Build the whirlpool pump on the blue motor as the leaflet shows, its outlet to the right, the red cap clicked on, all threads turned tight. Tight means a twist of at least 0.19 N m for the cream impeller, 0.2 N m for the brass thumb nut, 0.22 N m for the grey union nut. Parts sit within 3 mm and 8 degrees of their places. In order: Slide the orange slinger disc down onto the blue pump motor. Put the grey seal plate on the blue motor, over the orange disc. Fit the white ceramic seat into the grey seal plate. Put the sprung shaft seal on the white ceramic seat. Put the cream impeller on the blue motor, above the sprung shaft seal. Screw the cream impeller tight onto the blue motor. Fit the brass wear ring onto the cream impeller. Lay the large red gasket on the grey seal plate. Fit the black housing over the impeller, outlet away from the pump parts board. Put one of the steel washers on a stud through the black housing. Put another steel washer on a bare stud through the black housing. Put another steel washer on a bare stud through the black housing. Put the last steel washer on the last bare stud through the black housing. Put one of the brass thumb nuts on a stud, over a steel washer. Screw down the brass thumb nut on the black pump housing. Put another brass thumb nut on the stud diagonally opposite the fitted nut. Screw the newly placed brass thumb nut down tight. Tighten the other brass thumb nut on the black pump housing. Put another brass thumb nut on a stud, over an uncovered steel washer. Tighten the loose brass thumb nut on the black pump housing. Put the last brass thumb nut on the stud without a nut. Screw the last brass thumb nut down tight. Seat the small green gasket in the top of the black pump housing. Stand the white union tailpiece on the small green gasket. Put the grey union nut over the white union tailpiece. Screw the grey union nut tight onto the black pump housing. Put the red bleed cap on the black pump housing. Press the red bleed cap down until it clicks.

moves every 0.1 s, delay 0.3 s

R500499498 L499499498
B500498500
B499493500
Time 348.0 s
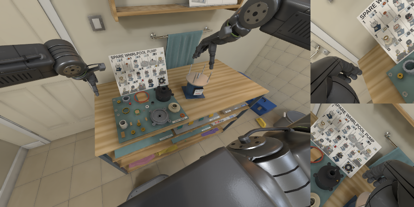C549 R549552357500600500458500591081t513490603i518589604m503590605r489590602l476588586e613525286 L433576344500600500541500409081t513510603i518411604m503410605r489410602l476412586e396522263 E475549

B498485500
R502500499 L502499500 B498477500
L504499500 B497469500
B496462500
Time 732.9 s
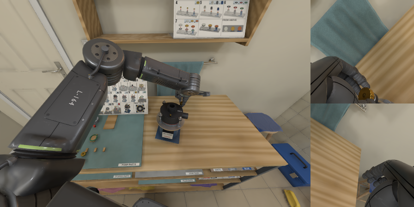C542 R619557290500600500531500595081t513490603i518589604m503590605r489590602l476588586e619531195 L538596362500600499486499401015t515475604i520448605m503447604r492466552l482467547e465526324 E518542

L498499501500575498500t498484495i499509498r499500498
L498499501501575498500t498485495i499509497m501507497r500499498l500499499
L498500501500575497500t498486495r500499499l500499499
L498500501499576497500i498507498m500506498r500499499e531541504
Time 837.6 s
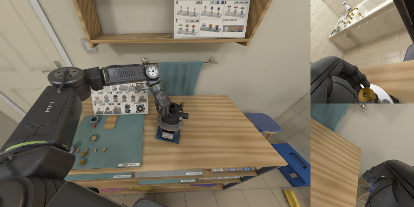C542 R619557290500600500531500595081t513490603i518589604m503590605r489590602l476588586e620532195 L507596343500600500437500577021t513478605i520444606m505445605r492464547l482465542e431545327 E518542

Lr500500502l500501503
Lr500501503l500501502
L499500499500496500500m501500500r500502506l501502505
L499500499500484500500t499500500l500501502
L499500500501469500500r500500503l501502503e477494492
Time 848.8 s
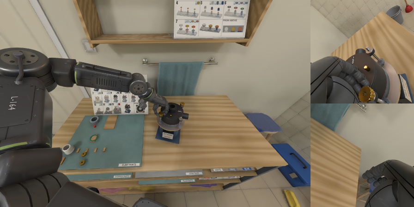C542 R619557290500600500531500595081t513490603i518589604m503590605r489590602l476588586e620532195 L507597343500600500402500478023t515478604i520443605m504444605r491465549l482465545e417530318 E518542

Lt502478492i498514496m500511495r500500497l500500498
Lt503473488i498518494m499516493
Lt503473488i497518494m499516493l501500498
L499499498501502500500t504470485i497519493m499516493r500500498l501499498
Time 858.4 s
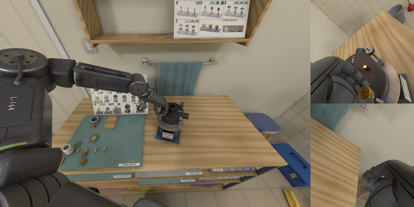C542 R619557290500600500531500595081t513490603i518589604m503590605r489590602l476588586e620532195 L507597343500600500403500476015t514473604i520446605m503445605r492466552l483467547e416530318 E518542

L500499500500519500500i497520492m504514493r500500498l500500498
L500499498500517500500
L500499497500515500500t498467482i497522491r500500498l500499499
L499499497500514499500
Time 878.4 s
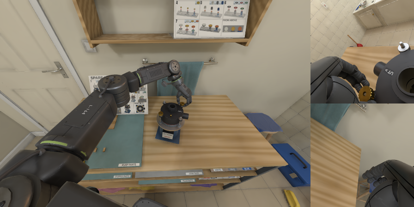C542 R619557290500600500531500595081t513490603i518589604m503590605r489590602l476588586e620532195 L538597362500600500416500554022t515478604i520443605m506444605r491464547l482465543e464553329 E518542

L498499499501442500500
L498499498500436499500
L499499497500434498500r500500501l500500501
L499499497500434497500r500500501
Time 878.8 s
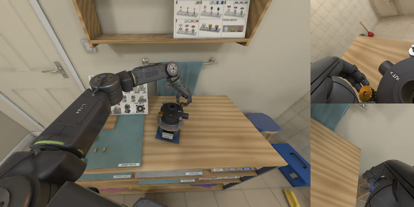C542 R619557290500600500531500595081t513490603i518589604m503590605r489590602l476588586e620532195 L538597362499600500404499528023t515478604i520443605m506443605r492464547l482465543e455551330 E518542

L499498498501443497500e514448487
L499498499501461497500r500501501
Lr500501502l500501501
Lt499500500i500499500m500499500r500502503l501502503
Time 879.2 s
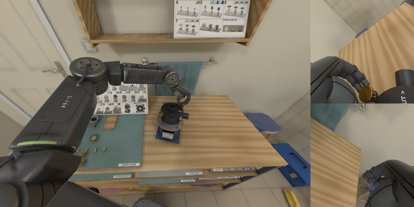C542 R619557290500600500531500595081t513490603i518589604m503590605r489590602l476588586e620532195 L538597362498600500408498461024t514479604i520443605m506443605r492464549l481465544e449536328 E518542

hold
Lr500500502
Lr500500501
hold
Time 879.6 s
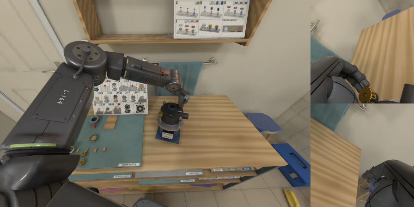C542 R619557290500600500531500595081t513490603i518589604m503590605r489590602l476588586e620532195 L538597362500600500426500433024t514480604i520443605m506443605r492465551l481466546e452528326 E518542

hold
hold
L498500498
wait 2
Lr500500501l500500501
Lr500500502
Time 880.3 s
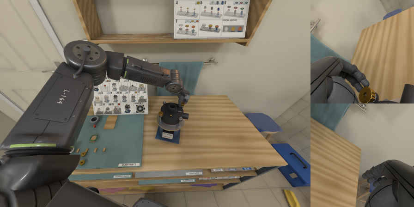C542 R619557290500600500531500595081t513490603i518589604m503590605r489590602l476588586e620532195 L538597362500600500426500432025t513479604i520442605m506442605r492466553l482467547e452528326 E518542

Ll500500501
Ll500500501
Lt499498500i500501500m500502500r500500501l500501502
Lt499495500i500504500m500505500
hold
Lt500498500i500504500m500504500
Lt501488497i499504499m499504498l501500499
Lt503474490i498511496m499511495r500500498l501500498
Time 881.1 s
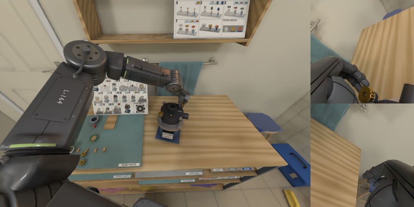C542 R619557290500600500531500595081t513490603i518589604m503590605r489590602l476588586e620532195 L538597362500600500426500432022t513478604i520443605m506444605r492466555l482467550e452528326 E518542

L499499499500501500500t504466483i497515494m499514492
L499499500500510500500t504469485m500513494r500500498l501500498
L499499500500522500500t505469485i498516494m500514494r500500498l501500498
L500499500499535500500t505470486r500500498
L500499499499544500500t503472487i499515495m499512495r500500498l500500498
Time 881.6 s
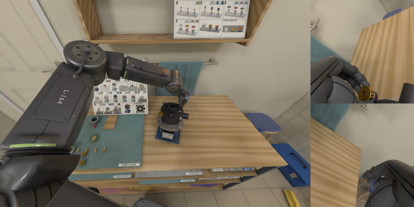C542 R619557290500600500531500595081t513490603i518589604m503590605r489590602l476588586e620532195 L538597362500600500426500433016t512474604i519446605m505447604r492466553l482468548e452528326 E518542

L500499498500549499500t501475489i499513496m499510496r500500498l500500498
L499499497500550499500t499478492i499511497m499507497r500500498
L499499497500543498500t497481493i498509497m500505498r500500498l500500498
L499499497500534499500t494484495i498508498m500504499r500500498l500499498
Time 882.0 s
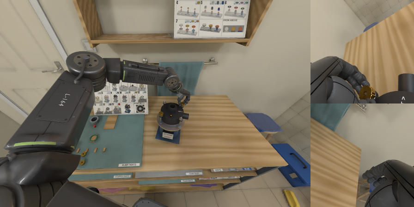C542 R619557290500600500531500595081t513490603i518589604m503590605r489590602l476588586e620532195 L538597362499600499408499462016t515475604i520445605m505449604r492466551l483468546e449534327 E518542

L500499497500526499500t491487496i498507498m501502499e515516502
L499499498500498500500i499510497r500499498
Lt489487495l500499499
Lt488486495
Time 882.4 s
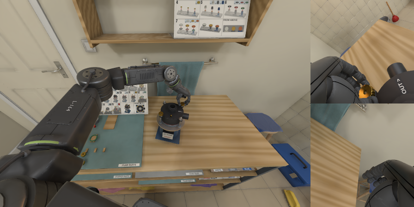C542 R619557290500600500531500595081t513490603i518589604m503590605r489590602l476588586e620532194 L538597362500600500400500504015t519474604i520444605m504450604r492466549l482467544e449546329 E518542

hold
Lr499499499l500499500
L499499499t490484494i499511497m501503499
hold
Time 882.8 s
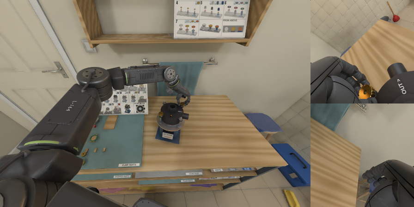C542 R619557290500600500531500595081t513490603i518589604m503590605r489590602l476588586e620533194 L538597362500600499400500499016t517474604i520444605m504449604r492465547l482466543e449546329 E518542

Lr500499500
hold
L499499499500500500500
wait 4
Lt494491497i499506498m501502499
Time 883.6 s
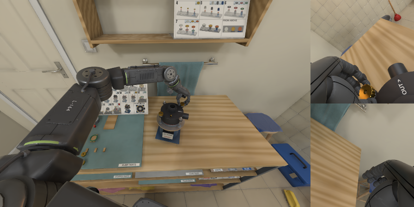C542 R619558290500600500531500595081t513490603i518589604m503590605r489590602l476588586e620533195 L538597362500600499400500498015t517474604i521444605m504449604r492464547l482465543e449546330 E518542

Lt499499500i500501500m500501500
Lt500501500i500499500m500499500
Lt499502500i500499500m500498500
Lt499502500i500498500m500497500
Lt499502500i500498500m500496500
Li500498500
Li500499500m500497500
L498500499500497500500i500501500m500499500
L499499498501490500500t498501500i499501500m500498501r500502502l500501502
